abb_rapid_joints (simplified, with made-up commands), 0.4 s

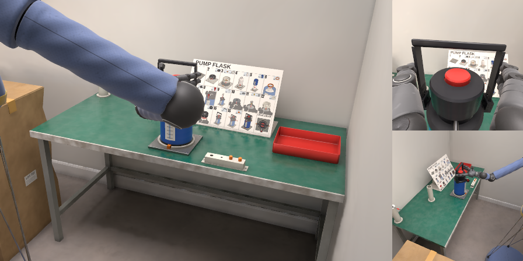R joints 52 41 -92 101 40 -27 144, 921 -63 335, 92 38 -3, 38 -92 0, 152, tips 0 -99 172, 15 100 173, -15 100 172. Torso joints 873. Base. Camera -230 -1223 846, 67 60 -43, 68 -74 2
MoveAbsJ [52.1,41.0,-91.5,101.2,39.5,-26.9,143.6], v10, fine, tool0;
g_MoveTo 152.3;
Set_thumb [0.0,-99.3,172.1];
Set_index [15.2,100.0,173.1];
Set_middle [-15.2,100.3,172.2];
Set_torso [873.4];
Set_base [0.0,0.0,0.0];

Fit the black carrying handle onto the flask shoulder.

MoveAbsJ [50.4,40.2,-91.6,99.9,43.3,-24.5,141.6], v30, fine, tool0;
Set_thumb [0.0,-87.0,177.4];
Set_index [15.2,86.0,178.1];
Set_middle [-15.2,92.3,175.2];
